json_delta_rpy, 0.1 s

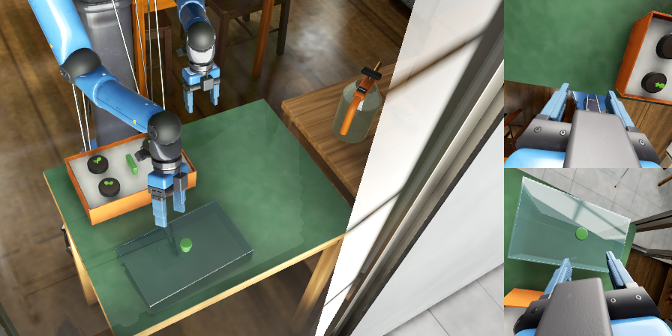R 642 -60 150, 43 -10 -90, 51 -79 33, 66. L 308 160 141, 12 1 -99, 8 -100 0, 70. Base. Camera 1316 -313 1239, -52 36 -77, 43 89 12

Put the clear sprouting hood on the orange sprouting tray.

{"right": {"position": {"x": 8.2, "y": 2.9, "z": -0.3}, "rotation": {"roll": 2.8, "pitch": 0.0, "yaw": -3.1}}}
